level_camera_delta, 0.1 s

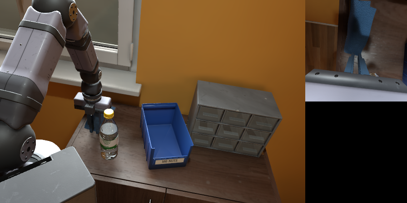R -163 724 694, 0 100 1, 99 0 -14, 14. Camera 738, 6 62 78, 99 -10 0

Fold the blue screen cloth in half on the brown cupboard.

R500500500500500500499
